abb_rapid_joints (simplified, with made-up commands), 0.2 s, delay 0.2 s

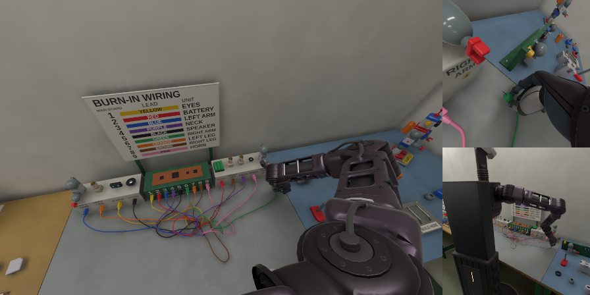R joints 55 71 -105 95 -136 64 -27, 342 -441 38, 12 15 -98, -20 -96 -17, 0, tips 14 34 103, 21 51 107, 4 36 100, -8 36 47, -18 35 42. Torso joints 752. Base. Head -28 46. Camera 121 -42 714, 61 -33 -72, -47 -88 0
MoveAbsJ [54.7,71.0,-104.9,94.9,-135.5,63.9,-26.7], v10, fine, tool0;
g_MoveTo 0.0;
Set_thumb [13.5,34.0,103.4];
Set_index [21.3,50.9,106.8];
Set_middle [3.8,36.4,100.4];
Set_ring [-8.4,36.1,47.0];
Set_little [-18.3,35.0,42.4];
Set_torso [751.6];
Set_base [0.0,0.0,0.0];
Set_head [-28.4,46.1];

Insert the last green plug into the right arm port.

MoveAbsJ [51.8,62.6,-106.5,92.0,-142.1,73.4,-18.0], v200, fine, tool0;
Set_thumb [21.5,59.0,89.4];
Set_index [15.3,25.9,94.8];
Set_middle [3.8,32.4,97.4];
Set_ring [-8.5,36.3,47.0];
Set_little [-18.0,35.1,42.3];
